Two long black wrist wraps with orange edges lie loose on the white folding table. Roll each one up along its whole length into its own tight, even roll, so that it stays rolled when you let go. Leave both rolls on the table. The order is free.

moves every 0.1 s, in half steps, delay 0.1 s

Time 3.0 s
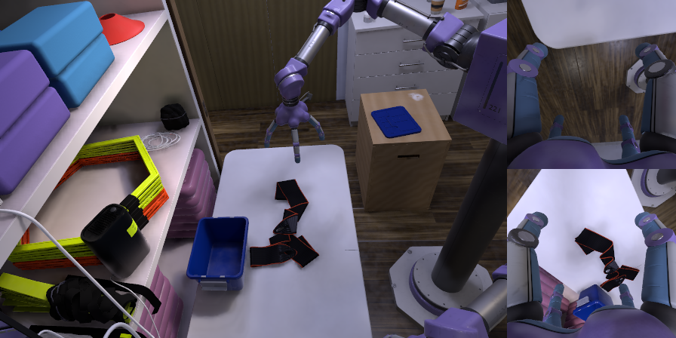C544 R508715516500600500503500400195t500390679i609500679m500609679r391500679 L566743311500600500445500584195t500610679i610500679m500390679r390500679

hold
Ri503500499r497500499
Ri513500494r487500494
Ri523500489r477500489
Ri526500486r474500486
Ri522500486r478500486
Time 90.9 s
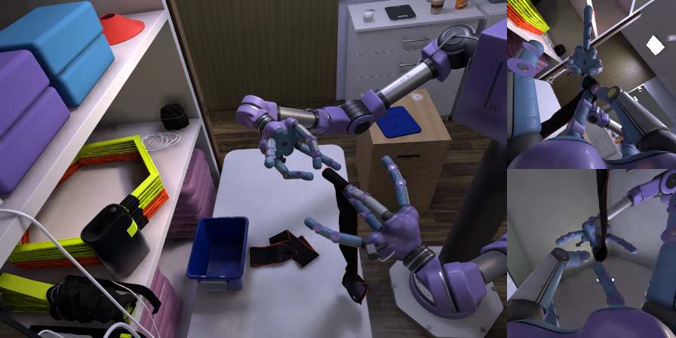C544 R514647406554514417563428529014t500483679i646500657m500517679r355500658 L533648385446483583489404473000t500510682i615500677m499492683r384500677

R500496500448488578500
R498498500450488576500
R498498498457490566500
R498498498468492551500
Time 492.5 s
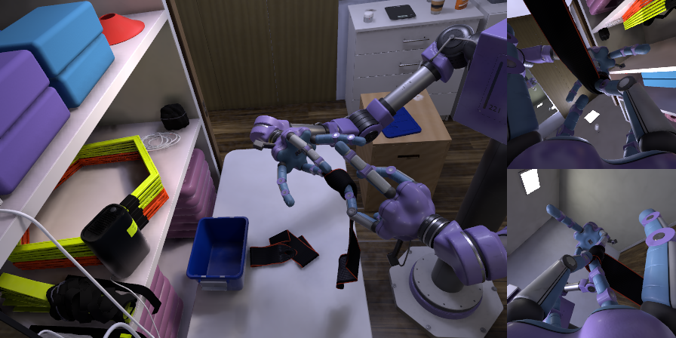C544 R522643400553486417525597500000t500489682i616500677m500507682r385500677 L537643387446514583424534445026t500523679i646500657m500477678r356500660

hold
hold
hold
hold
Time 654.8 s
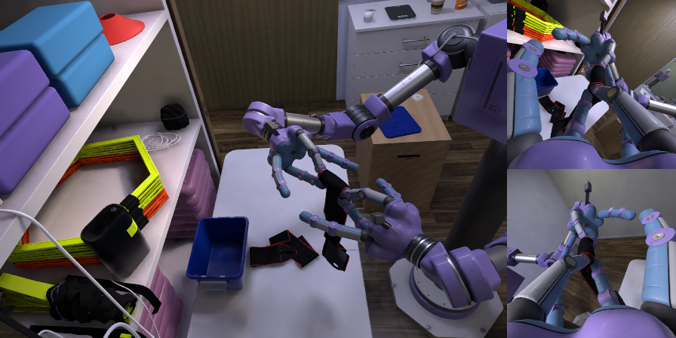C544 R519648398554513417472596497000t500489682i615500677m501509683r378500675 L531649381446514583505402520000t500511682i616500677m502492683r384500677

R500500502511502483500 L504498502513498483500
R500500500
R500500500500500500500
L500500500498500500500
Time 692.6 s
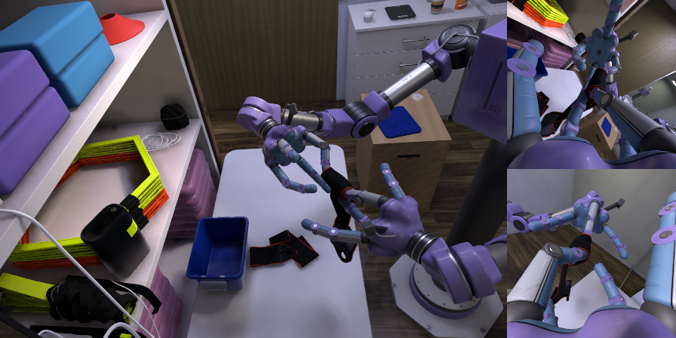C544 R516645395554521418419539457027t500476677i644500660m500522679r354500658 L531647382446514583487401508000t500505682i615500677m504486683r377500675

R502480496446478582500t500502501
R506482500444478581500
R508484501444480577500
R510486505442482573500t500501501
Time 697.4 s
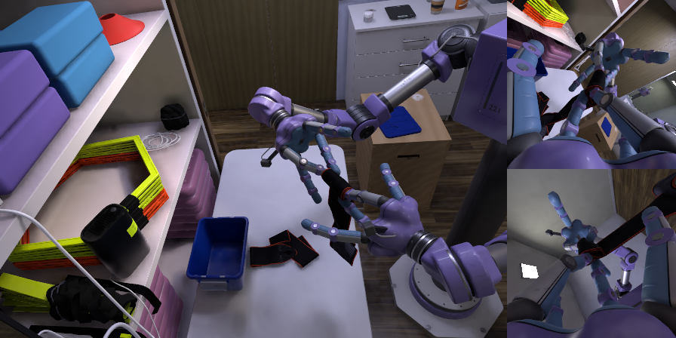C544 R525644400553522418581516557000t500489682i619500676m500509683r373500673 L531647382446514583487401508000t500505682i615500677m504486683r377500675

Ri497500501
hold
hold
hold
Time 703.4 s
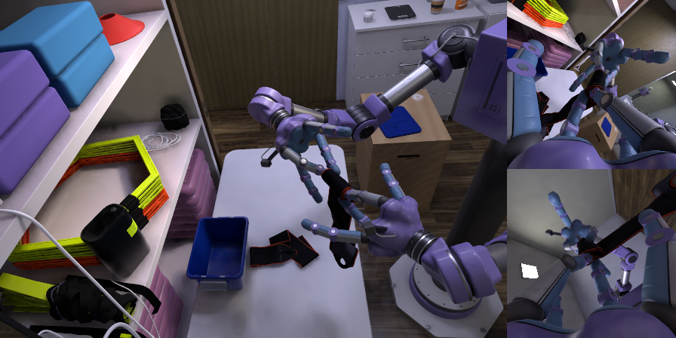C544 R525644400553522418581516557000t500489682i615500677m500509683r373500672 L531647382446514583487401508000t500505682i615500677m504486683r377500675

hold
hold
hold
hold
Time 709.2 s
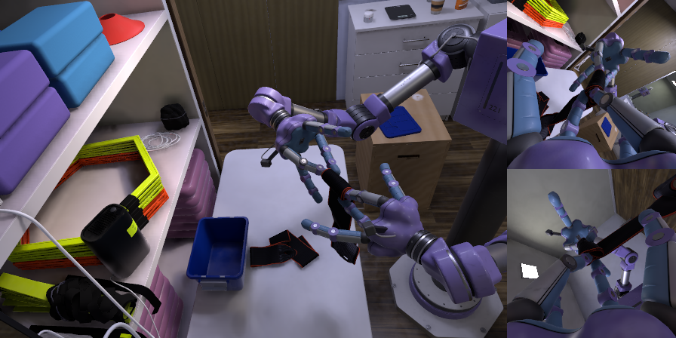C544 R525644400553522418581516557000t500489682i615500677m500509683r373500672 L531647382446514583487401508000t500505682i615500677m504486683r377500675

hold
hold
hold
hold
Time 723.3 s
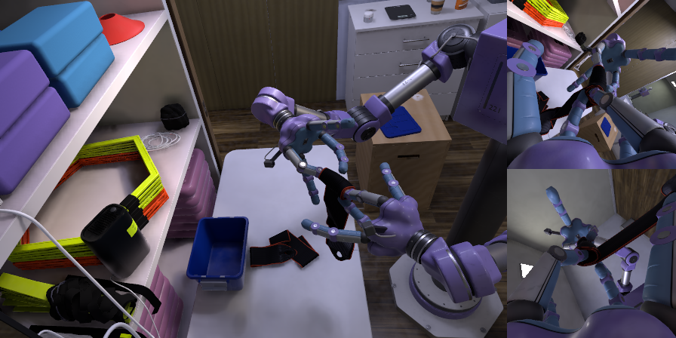C544 R527644399553522418581516557024t500478679i642500661m500522679r356500659 L531647382446514583486401508000t500505682i615500677m504486683r377500675

hold
hold
hold
hold
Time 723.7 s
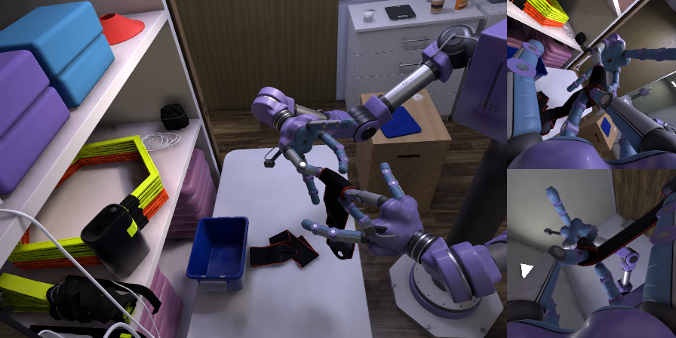C544 R527644399553522418581516557024t500478679i642500661m500522679r356500659 L531647382446514583486401508000t500505682i615500677m504486683r377500675

Rt500499499
hold
hold
hold
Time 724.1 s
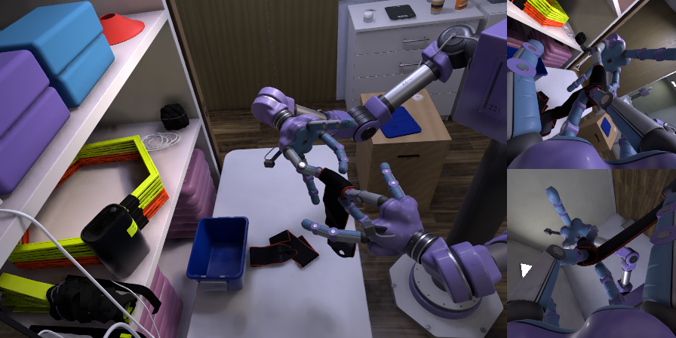C544 R527644399553522418581516557025t500478678i642500661m500522679r356500659 L531647382446514583486401508000t500505682i615500677m504486683r377500675

hold
hold
Rt500501501
hold
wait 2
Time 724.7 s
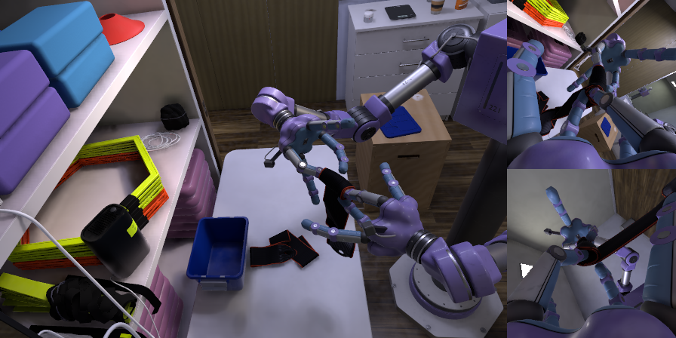C544 R527644399553522418581516557024t500478679i642500661m500522679r356500659 L531647382446514583486401508000t500505682i615500677m504486683r377500675

hold
hold
hold
hold
hold
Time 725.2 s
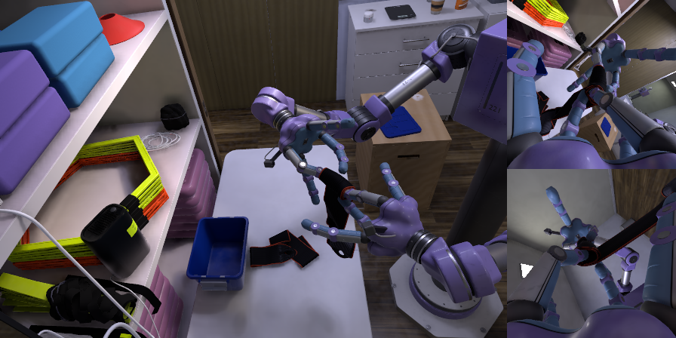C544 R527644399553522418581516557024t500478679i642500661m500522679r356500659 L531647382446514583486401508000t500505682i615500677m504486683r377500675

hold
hold
hold
hold
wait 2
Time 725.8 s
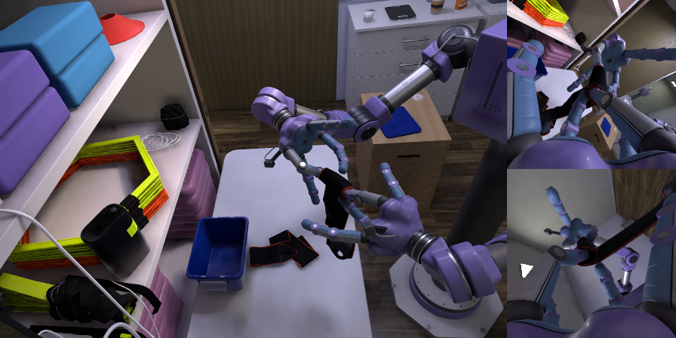C544 R527644399553522418581516557024t500478679i642500661m500522679r356500659 L531647382446514583486401508000t500505682i615500677m504486683r377500675

Rt500500499
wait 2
Rt500501500i504500496m500498500r498500498
R498500500t500504500m500496500
R496500500m500496500
R496502502t500504500m500495500
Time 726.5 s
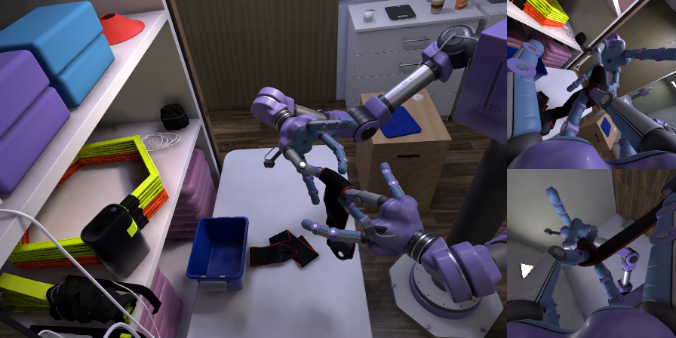C544 R527644399553522418581516557020t500481678i642500661m500520679r357500660 L531647382446514583486401508000t500505682i615500677m504486683r377500675

R496502502t500504500m500495500
Rt500504500m500495500
R496500500t500504500m500495500
R496500500t500504500m500495500
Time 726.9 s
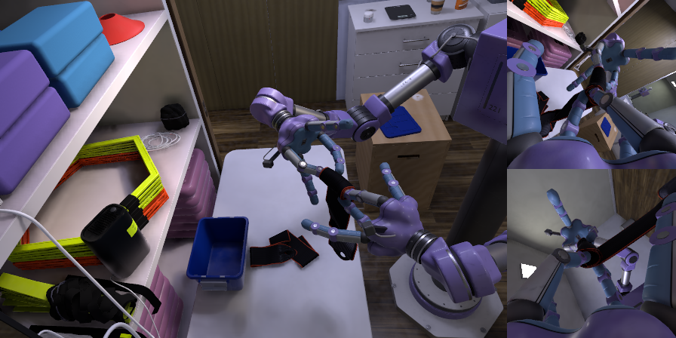C544 R526644399553522418581516557010t500485679i641500662m500515679r357500660 L531647382446514583486401508000t500505682i615500677m504486683r377500675

R496500500t500504500m500495500
Rt500505500m500494499
Rt500505500m500493500
Rt500506500m500491501
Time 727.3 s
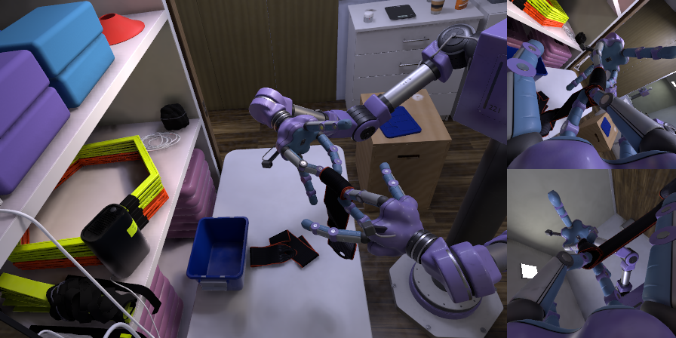C544 R525644399553522418581516557004t500489680i641500662m500512680r357500660 L531647382446514583486401508000t500505682i615500677m504486683r377500675

Rt500507499m499490499
Rt500507497i504500496m500490496
Rt500511494i502500498m500483493r500500499
Rt500514492i497500502m500480490r505500504
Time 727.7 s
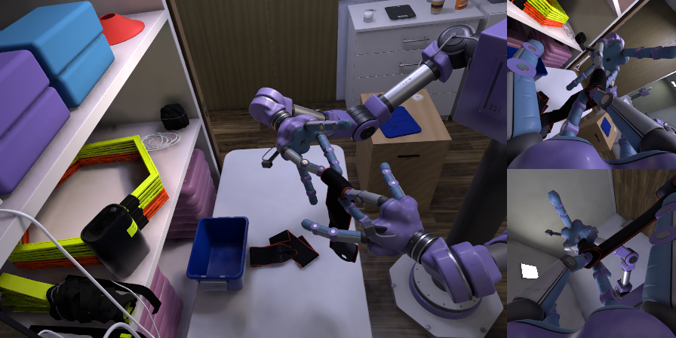C544 R525644399553522418581516557002t500489682i641500662m500510684r357500660 L531647382446514583486401508000t500505682i615500677m504486683r377500675

Ri494500505r508500506
Ri494500505r507500505
Ri496500503r504500503
Ri496500502r501500501
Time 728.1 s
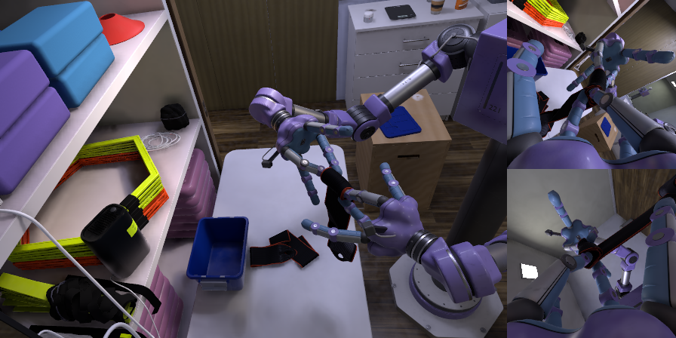C544 R525644399553522418581516557001t500489682i633500668m500510684r370500671 L531647382446514583486401508000t500505682i615500677m504486683r377500675

Ri497500502 Lt500490495i503500499m496517490r492500495
Ri498500501 L502502500t500500498i515500493m496507493
Ri495500503 Lt500511499i519500490m496495497r484500489
Ri496500503r501500500 Lt500516498i521500486m496492497r480500485
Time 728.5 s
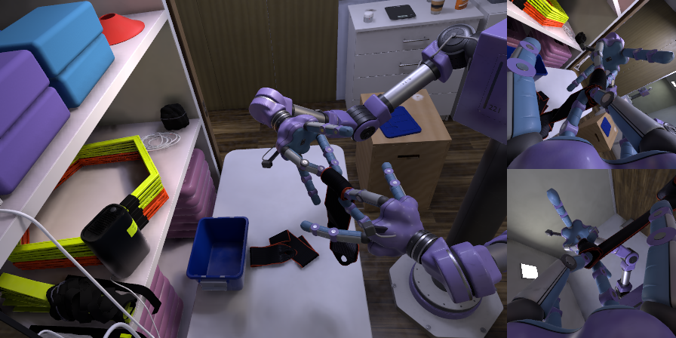C544 R525644399553522418581516557001t500489682i629500671m500510684r370500671 L531648382446514583486401508001t500506681i624500673m504486681r373500672

Ri495500503 L500500496493502511500t500515498i516500489m496491498r484500487
Ri498500501 L499502492480506530500t500513497i513500490m499494500r491500492
Ri501500499r505500503 L497500490468508549500t500509497m500498500r495500496
R498500500i500500499r507500504 L493496491459510563500t500502500r495500496
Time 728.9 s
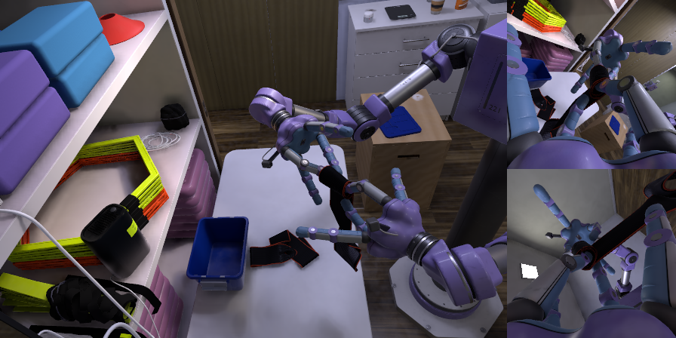C544 R525644399553522418581516557001t500489682i624500674m501510684r372500671 L531648381446514583501402518026t500524678i645500659m500478678r358500661

Ri498500501 L489494493450514572500t500497501
Ri496500502 L487492493440516577500
Ri495500503r503500501 L487488493434518577500
Ri496500502 L487486493434518577500
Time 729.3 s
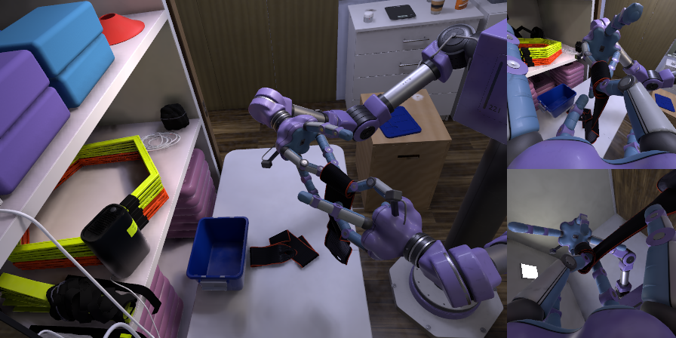C544 R525644399553522418581516557001t500489682i623500674m501510684r378500675 L529646379446517583552430549025t500523678i646500657m500478679r355500659

Rr503500501 L488486495440520577500
Rr504500501 L490486497444520577500
Ri499500500 L492482499446520578500
Ri498500500r502500501 L496480502448520578500
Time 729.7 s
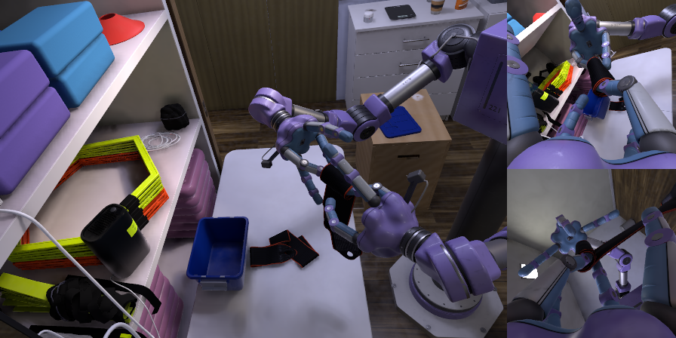C544 R525644399553522418581516557001t500489682i619500676m501510684r383500676 L527644378447523581583495556025t500522678i646500657m500478679r355500659

L502482506450522580500
Ri497500501 L507484508454520582500
L509488507456518584500
L511490507458516584500
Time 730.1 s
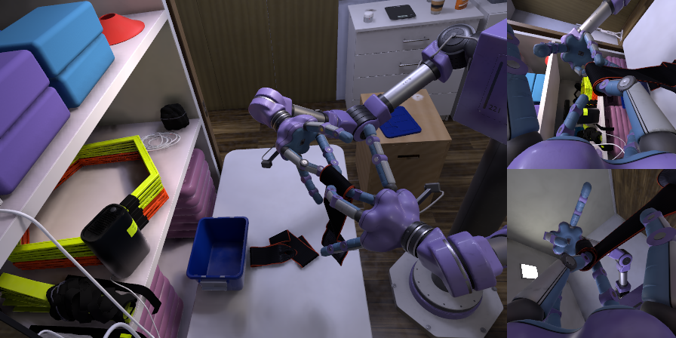C544 R525644399553522418581516557001t500489682i616500676m501510684r384500677 L527640379446519582572561533025t500522678i646500657m500478679r355500659

L513492509454516584500
L515494511448516584500
L517494513445516587500
L517500513444516585500
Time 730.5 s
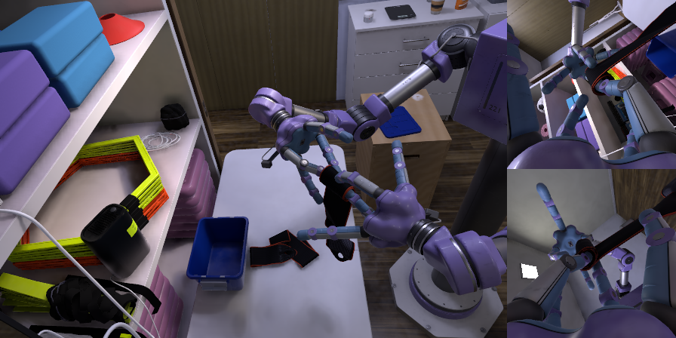C544 R525644399553522418581516557001t500489682i615500677m501510684r384500677 L530638381445514583522598498025t500522678i646500657m500478679r355500659

L517504511444514583500
L517506509444514583500
L517510509440516581500
L513512509432520580500
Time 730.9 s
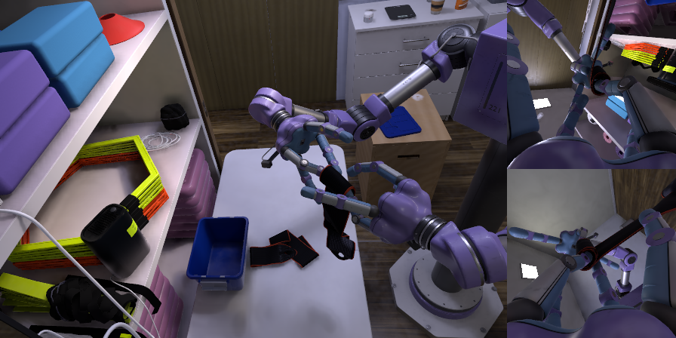C544 R525644399553522418581516557001t500489682i615500677m501510684r384500677 L534639384445515583461583459025t500522678i646500657m500478679r355500659

L511512509428522580500
L508516505436522579500
L506518502446520576500
L504516498455518566500
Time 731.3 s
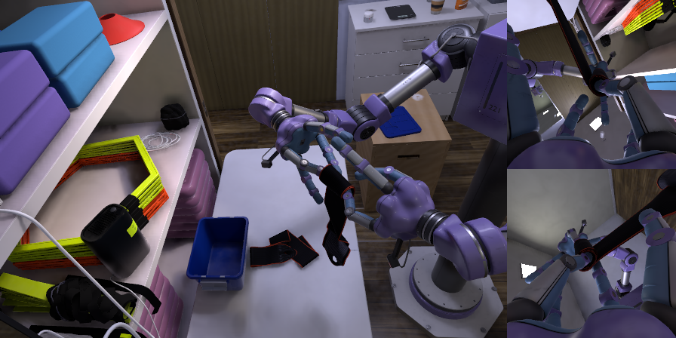C544 R525644399553522418581516557001t500489682i615500677m501510684r384500677 L536642385447523582421521443025t500522678i646500657m500478679r355500659

L502512498466514551500t500496500m500504500
L500508498480508530500
Lm500505500
Lt500496500m500505500
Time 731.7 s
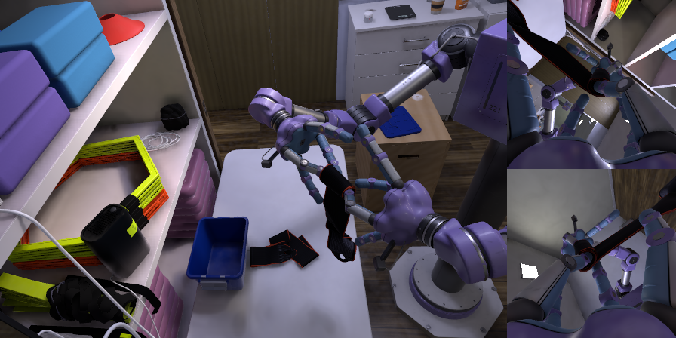C544 R525644399553522418581516557001t500489682i615500677m501510684r384500677 L536644385446523581416482449018t500519678i646500657m500481679r355500659

Lm500505500
Lt500496501m500505500
Lt500496501m500505500
Lt500495500m500505500
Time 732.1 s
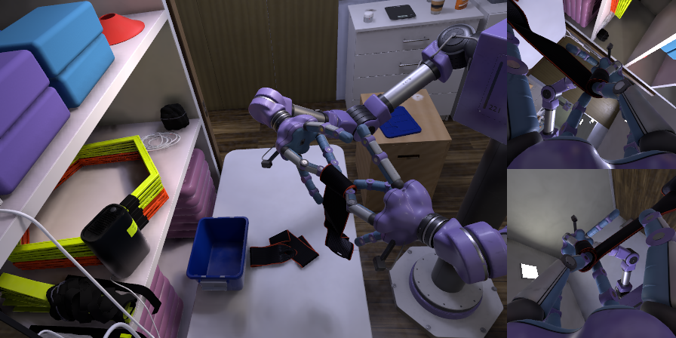C544 R525644399553522418581516557001t500489682i615500677m501510684r384500677 L536644385446523581416483449009t500515679i646500657m500486679r355500659

Lt500494500m500506500
Lt500494499m500506499
Lt500493499m500508501
Lt500496498m500509500
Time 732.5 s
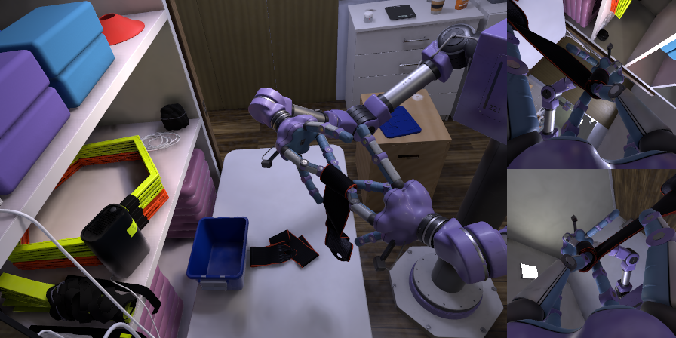C544 R525644399553522418581516557001t500489682i615500677m501510684r384500677 L536644385446523581416483449003t500512681i646500657m500489681r355500659

Lt500492496i498500501m500511493r500500499
Lt500489494i494500505m500518490r504500503
Lt500487494i492500506m500518490r508500506
Li492500506r508500506
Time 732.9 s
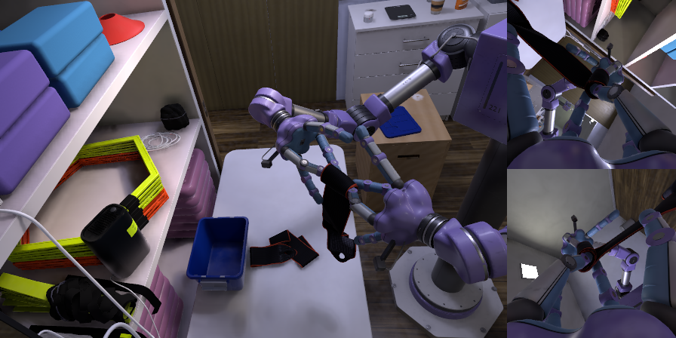C544 R525644399553522418581516557001t500489682i615500677m501510684r384500677 L536644385446523581416483449002t500509680i643500660m500488683r361500664

L498502498t500489494i492500506r505500504
Li492500506r502500501
L500502496i492500505
L500500496i492500505r500500499
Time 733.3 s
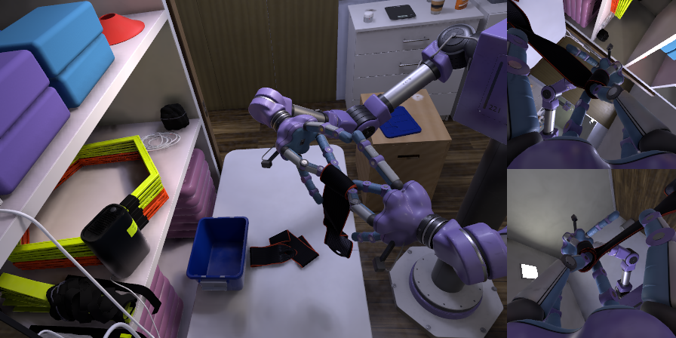C544 R525644399553522418581516557001t500489682i615500677m501510684r384500677 L536645384446523581416483449001t500509680i633500668m500488684r372500671

L498500496i492500505r498500499
Lt500491495i492500505m500516492
L498500498t500490495i491500505m500517492r496500497
Lt500491496i495500502m500516493r496500497
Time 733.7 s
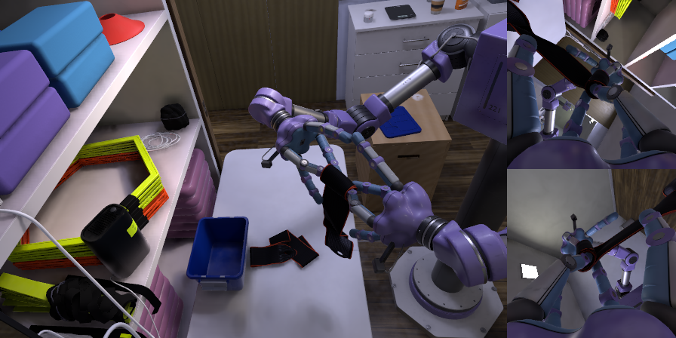C544 R525644399553522418581516557001t500489682i615500677m501510684r385500677 L536645384446523581416483449002t500509681i623500674m500488684r372500672

Li499500500m500516492r496500497
Lt500490495m500516492
Lm500517492r494500496
hold
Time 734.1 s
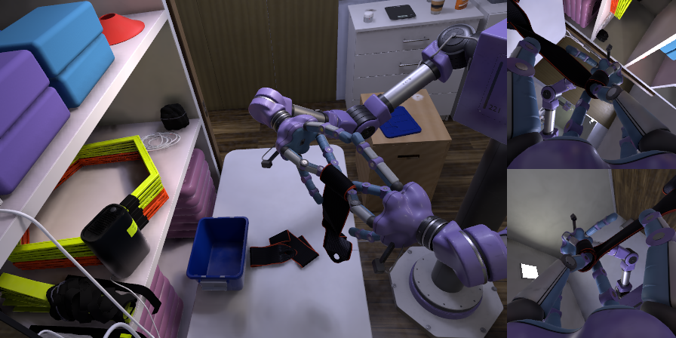C544 R525644399553522418581516557001t500489682i615500677m501510684r385500677 L536644384446523581416483449001t500510681i620500675m500489684r373500672

hold
Lt500489494i499500501m500518492r497500498
Lr499500499
Li498500501
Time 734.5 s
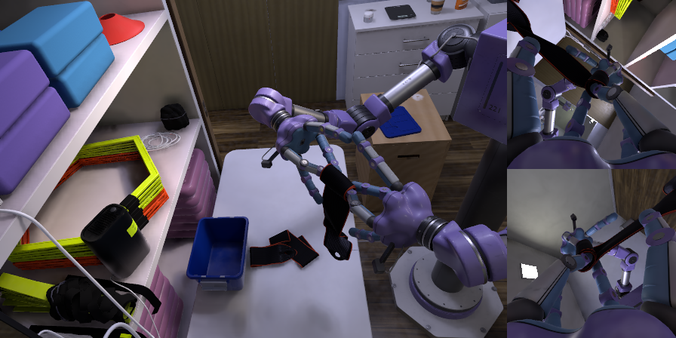C544 R525644399553522418581516557001t500489682i615500677m501510684r385500677 L536645384446523581416483449001t500511682i621500675m500490684r370500670

Li498500501m500517492
Lt500487493i497500501r498500499
Lr497500498
Li498500501m500518491
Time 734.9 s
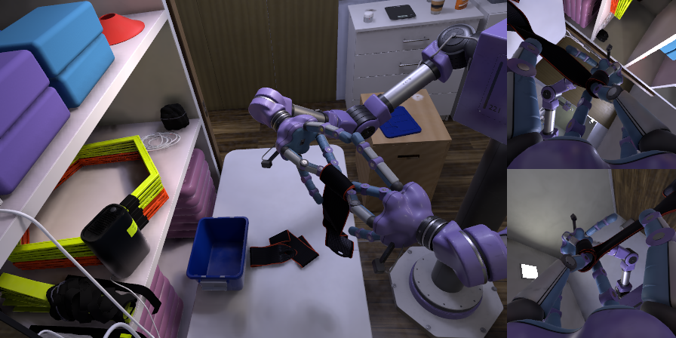C544 R525644399553522418581516557001t500489682i615500677m501510684r385500677 L536645384446523581416483449001t500511682i618500676m500491683r372500672

Li499500501r499500499
Li499500501r501500500
Lt500487493r502500501
Lr505500503
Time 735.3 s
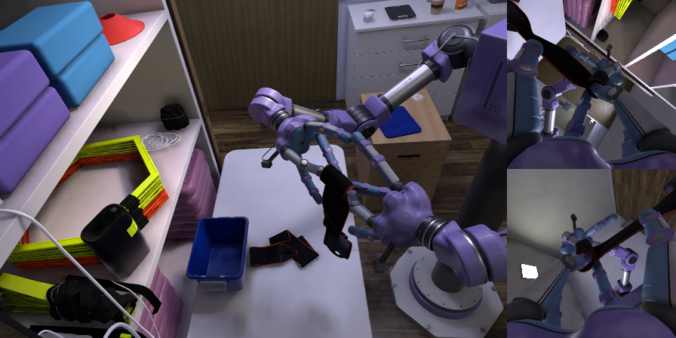C544 R525644399553522418581516557001t500489682i615500677m501510684r385500677 L536645384446523581416483449001t500511682i616500677m500490684r372500671

Lm500519491r506500503
Lt500486493
hold
Lm500519491r505500502
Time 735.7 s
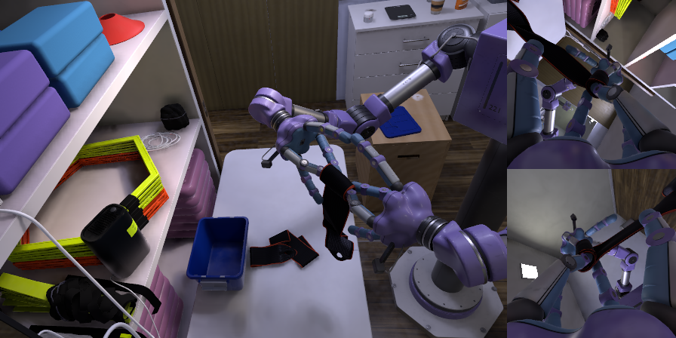C544 R525644399553522418581516557001t500489682i615500677m501510684r385500677 L536644384446523581416483449001t500511682i616500677m500491683r376500673

Lr506500503
Lr506500503
Lt500487493i499500500m500519491r506500503
Lt500489494i501500499m500515493r504500502
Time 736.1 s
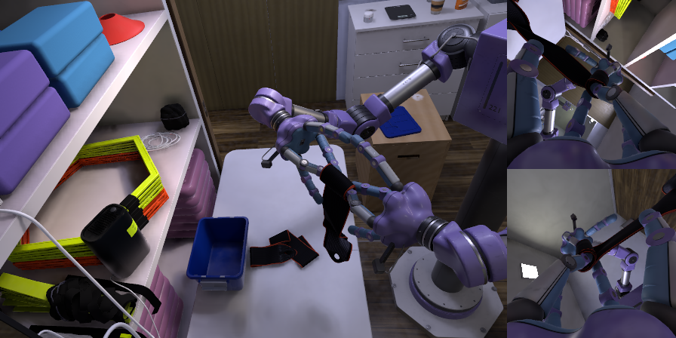C544 R525644399553522418581516557001t500489682i615500677m501510684r385500677 L536644383446522581416483449001t500511682i616500677m500490684r379500675

Lt500490495i506500497m500513494r498500499
Lt500490495i510500495r494500497
Li511500495r492500496
Li508500495r493500496
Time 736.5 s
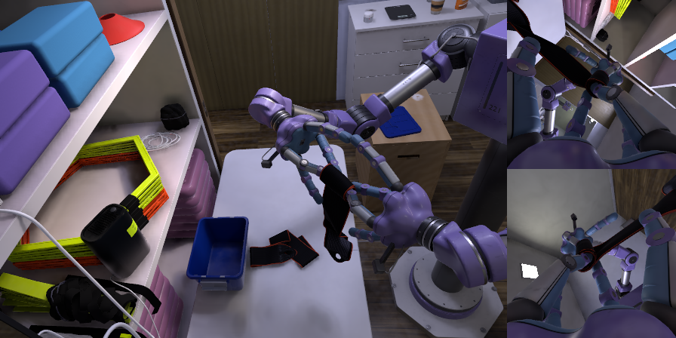C544 R525644399553522418581516557001t500489682i615500677m501510684r384500677 L536645383446523581416483449001t500511682i622500674m500490684r377500674

Li505500497r495500497
L500500500i503500498r497500498
hold
hold
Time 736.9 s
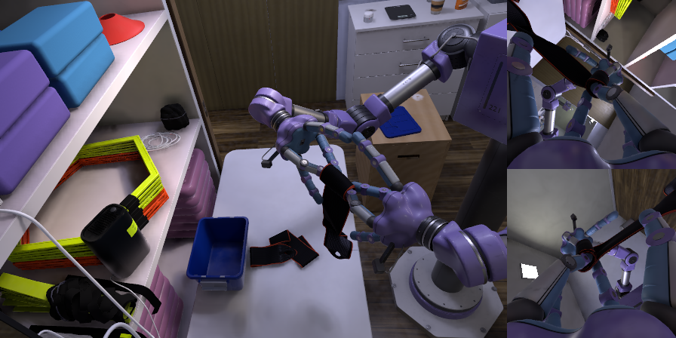C544 R525644399553522418581516557001t500489682i615500677m501510684r384500677 L536645384446523581416483449001t500511682i629500670m500490684r371500670

Lm500514494
Li499500501r501500500
Lt500489494i498500501
Lm500515493r502500501
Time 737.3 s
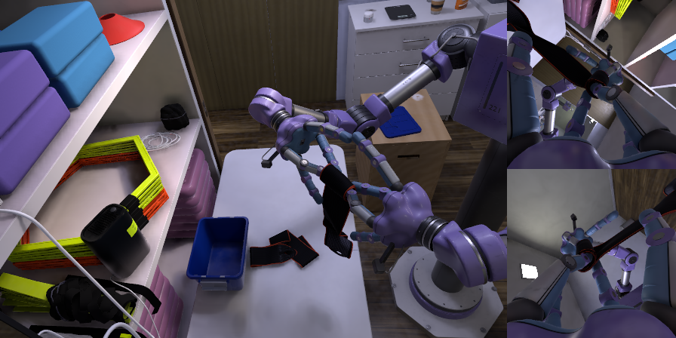C544 R525644399553522418581516557001t500489682i615500677m501510684r384500677 L536645384446523581416483449001t500511682i630500670m500489684r372500670

Li497500501
Li498500501r502500501
Li498500501r502500501
Lt500489494i498500501m500516492r503500502
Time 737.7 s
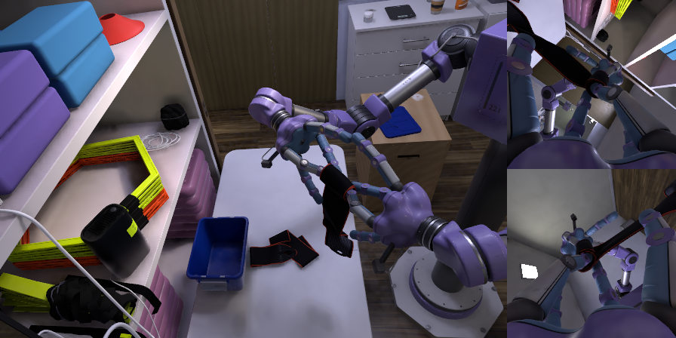C544 R525644399553522418581516557001t500489682i615500677m501510684r384500677 L536645384446523581416483449001t500511682i626500671m500490684r374500671

Li498500502
Li497500502r503500502
Lt500489494
Li497500501m500517492r503500502
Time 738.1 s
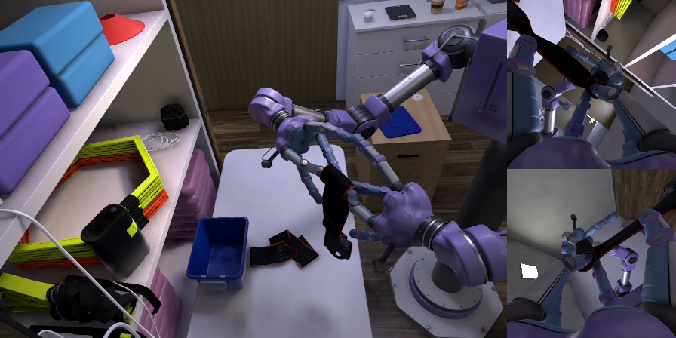C544 R525644399553522418581516557001t500489682i615500677m501510684r384500677 L536645384446523581416483449001t500510681i625500673m500489684r375500673

Li497500501r503500502
Lt500488494r504500502
Li498500501m500517492
Li498500501
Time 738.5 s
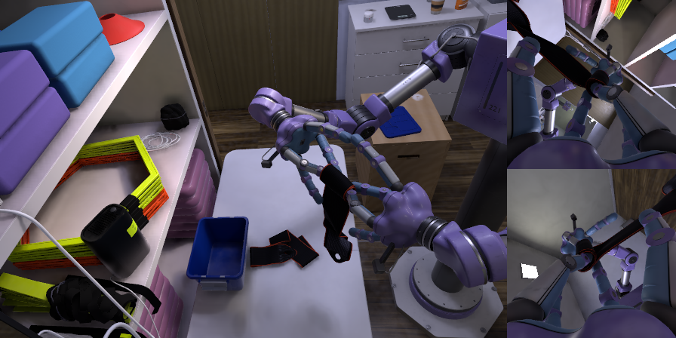C544 R525644399553522418581516557001t500489682i615500677m501510684r385500677 L536645383446523581416483449001t500511682i621500674m500490684r377500674

Lt500490495i501500500m500513494r500501500
Li506500497r496500498
Li508500496r494500497
Li507500496r494500496
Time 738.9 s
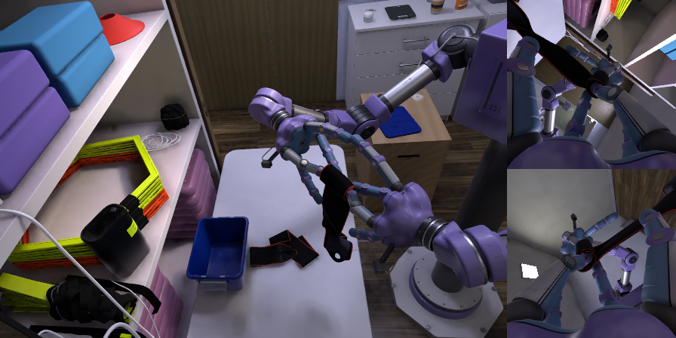C544 R525644399553522418581516557001t500489682i615500677m501510684r384500677 L536645383446523581416483449001t500511682i623500674m500490684r377500674

Li505500497r495500497
hold
hold
hold
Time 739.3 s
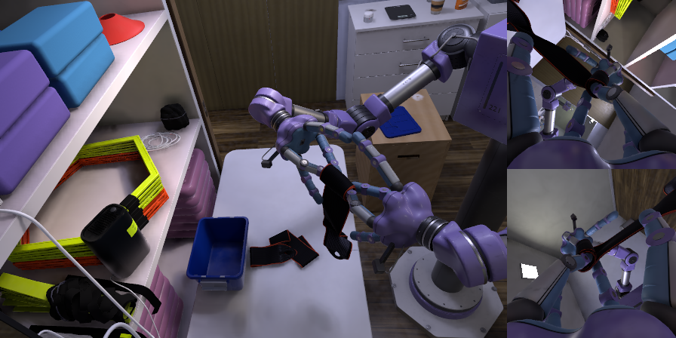C544 R525644399553522418581516557001t500489682i615500677m501510684r384500677 L536645383446523581416483449001t500511682i629500670m500490684r371500670

Lr501500500
Li499500501m500514493r501500501
Lt500489494r502500501
Li498500501m500515493
